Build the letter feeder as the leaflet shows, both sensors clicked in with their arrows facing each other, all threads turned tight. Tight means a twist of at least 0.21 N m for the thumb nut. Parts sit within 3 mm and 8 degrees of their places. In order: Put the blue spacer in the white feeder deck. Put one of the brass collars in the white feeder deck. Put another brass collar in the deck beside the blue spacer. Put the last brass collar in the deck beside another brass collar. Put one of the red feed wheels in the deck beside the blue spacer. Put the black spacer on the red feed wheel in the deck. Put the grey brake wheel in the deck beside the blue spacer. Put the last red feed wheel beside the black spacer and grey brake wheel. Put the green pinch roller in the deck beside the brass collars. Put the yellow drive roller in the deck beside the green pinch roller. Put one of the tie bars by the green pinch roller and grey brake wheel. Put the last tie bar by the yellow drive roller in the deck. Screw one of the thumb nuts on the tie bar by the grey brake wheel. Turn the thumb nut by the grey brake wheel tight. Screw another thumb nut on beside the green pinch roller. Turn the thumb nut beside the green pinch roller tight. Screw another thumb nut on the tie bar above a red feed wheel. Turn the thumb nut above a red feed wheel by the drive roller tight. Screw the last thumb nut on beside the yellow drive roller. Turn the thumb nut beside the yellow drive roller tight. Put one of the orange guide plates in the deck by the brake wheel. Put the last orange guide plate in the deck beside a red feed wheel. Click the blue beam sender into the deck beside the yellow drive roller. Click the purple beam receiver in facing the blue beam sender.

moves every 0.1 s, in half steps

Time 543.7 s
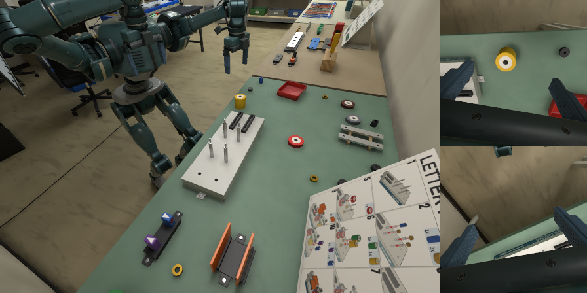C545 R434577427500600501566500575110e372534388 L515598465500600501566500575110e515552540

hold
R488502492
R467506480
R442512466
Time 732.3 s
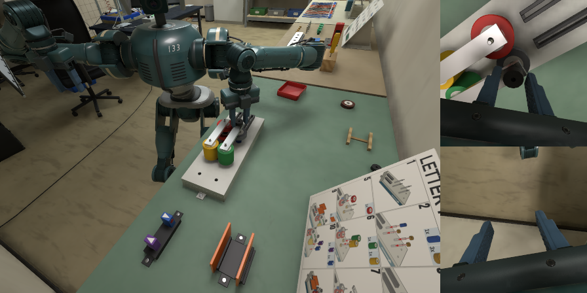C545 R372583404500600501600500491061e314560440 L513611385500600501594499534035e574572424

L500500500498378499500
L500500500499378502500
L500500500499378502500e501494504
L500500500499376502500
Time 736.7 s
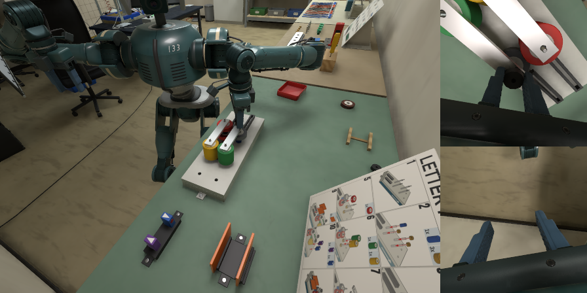C545 R372583404501600501600500491061e314560440 L512611385501600501491499600027e574571424

L502500501502622501500
L502500501501624498500
L503500499501622498500
L503500499501622498500
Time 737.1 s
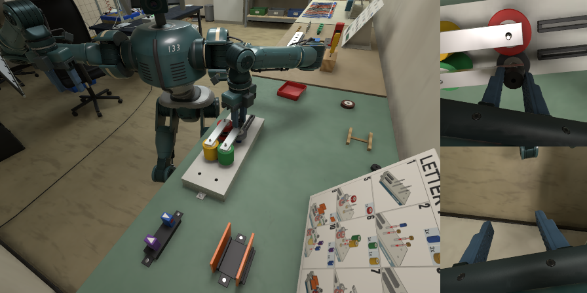C545 R372583404501600501600500491061e314560440 L512611385501600501571499570027e574572424

L503500499501622498500
L503500499501620498500e498498499
L503500499501622498500
L501500498501622498500
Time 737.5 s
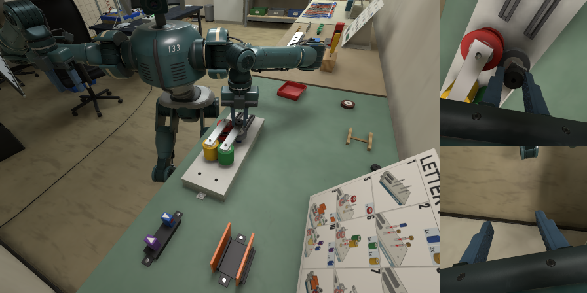C545 R372583404501600501600500491061e314560440 L513612385500600500598500478027e574572425

L501500498501622498500
L501500498501614498500
L501500498500574500500
L501500498500528500500
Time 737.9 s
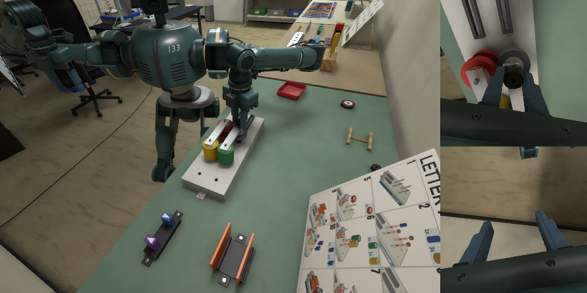C545 R372583404501600501600500491061e314560440 L513612385501600501564500423027e574572424

hold
hold
L501500498500500500510
L501500498500500500508
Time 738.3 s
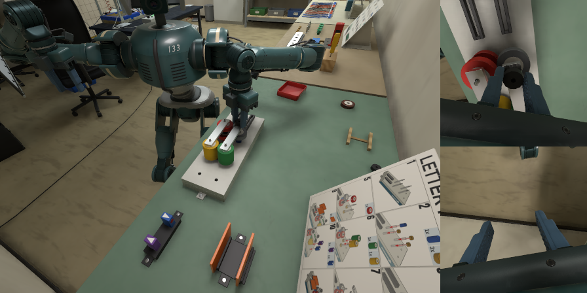C545 R372583404501600501600500491061e314560440 L513612385501600501564500423028e574573424

hold
hold
L499500502500492500500e501492504
L500500500500454500500
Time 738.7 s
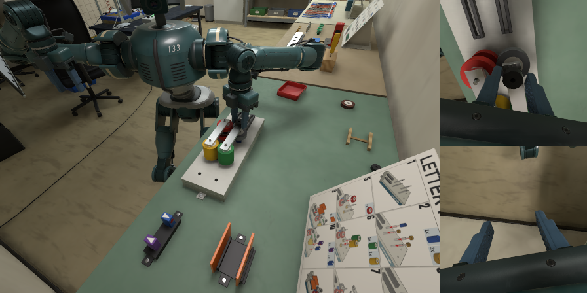C545 R372583404501600501600500491061e314560440 L513612385501600501568500426035e574572424

L500500500498410499500
L500500500500388500500
L498500499499384502500
L498500499499386502500
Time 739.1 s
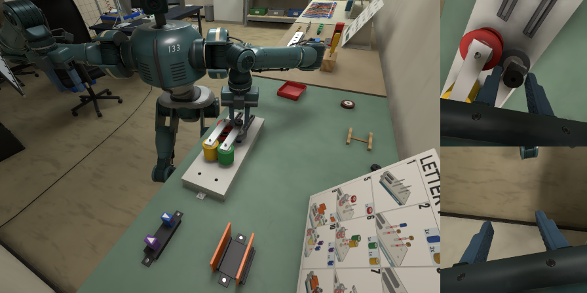C545 R372583404501600501600500491061e314560440 L513612385501600500600499497035e574572424

L500500500500386500500
L500500500500384500500
L500500500498384499500e501496503
L500500500498384499500
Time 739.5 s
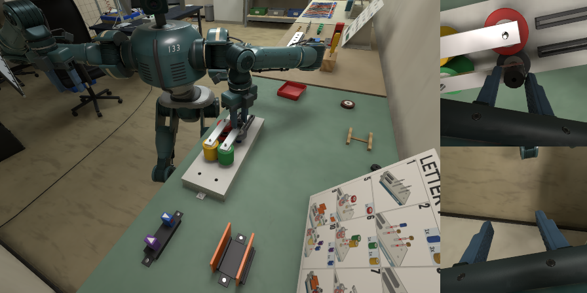C545 R372583404501600501600500491061e314560440 L513612385501600500569499572035e574572424

L500498500499384502500
L500500500499384502500
L500500500499382502500
L500500500500384500500
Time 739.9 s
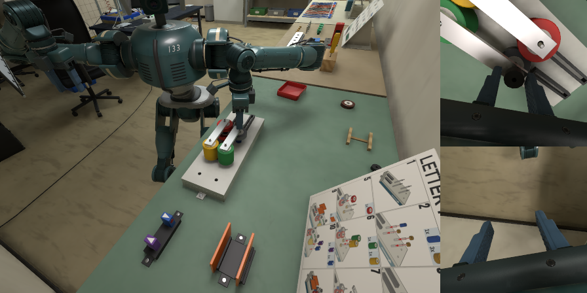C545 R372583404501600501600500491061e314560440 L513611385500600501493499600035e574572424

L500500500500384500500e499492502
L500500500498386499500
L500500500498386499500
L500500500500384500500
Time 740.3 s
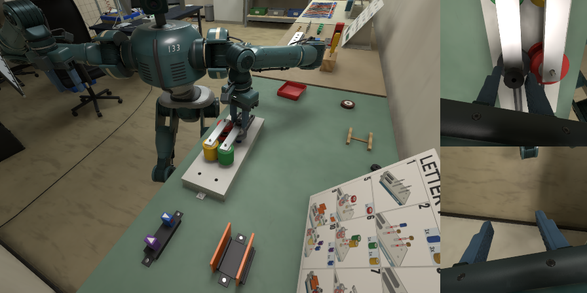C545 R372583404500600501600500491061e314560440 L513612385501600501421500562035e574571424

L500500500499384502500
L500500500497384501500
L500500500498394499500
L500500500500430500500
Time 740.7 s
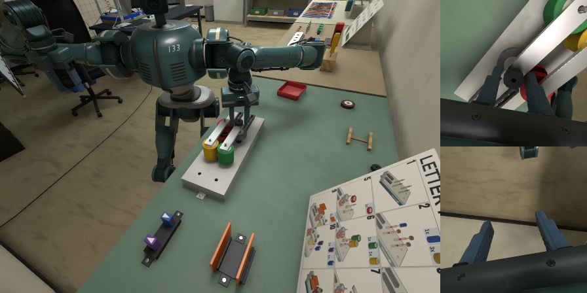C545 R372583404501600501600500491061e314560440 L513611385501600500401501488035e574571424

hold
hold
hold
L500500500500500500486
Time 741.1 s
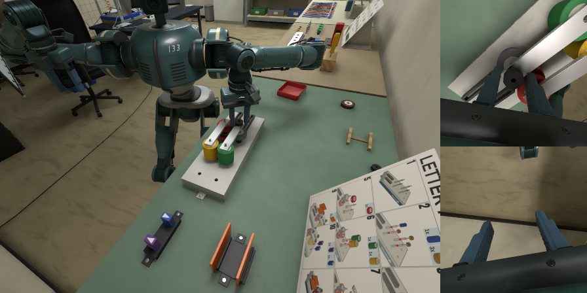C545 R372583404501600501600500491061e314560440 L513611385501600500401501483033e574571424

hold
hold
hold
L500500500500524500500
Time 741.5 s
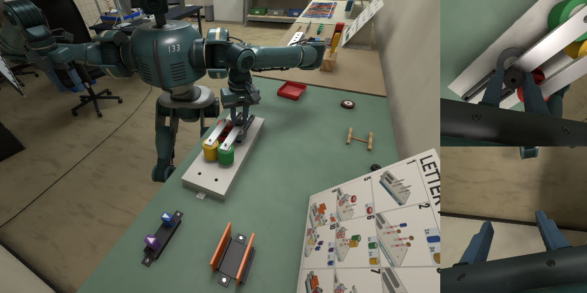C545 R372583404501600501600500491061e314560440 L513611385501600500401501484027e574571424

L500500500500566500500
L500500500500598500500e499492504
L500500500500608500500
L500500500501610498500
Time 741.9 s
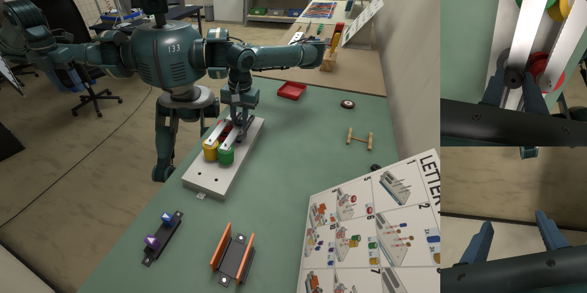C545 R372583404501600501600500491061e314560440 L512611385500600500414500550027e574570425

L500500500501610498500
L500500500500610500500
L500500500500608500500
L500500500500610500500
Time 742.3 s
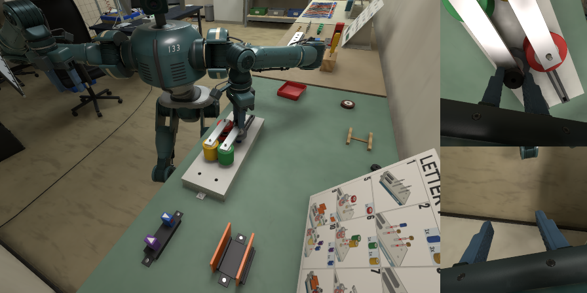C545 R372583404501600501600500491061e314560440 L512612385500600500476500597027e574571425

L500500500503610499500
L500500500503610499500
L500500500500610500500
L500500500500602500500
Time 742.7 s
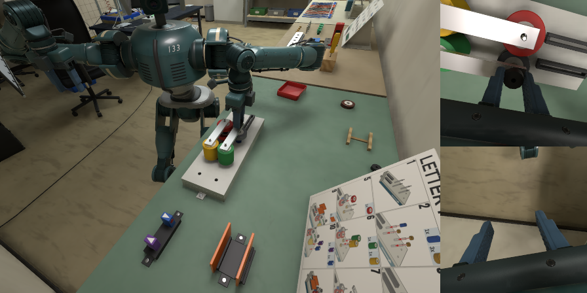C545 R372583404501600501600500491061e314560440 L512612385500600501552499585027e574572424

L500500500500588500500e499494502
L501500498502572501500
L501500498502556501500
L501500498500544500500
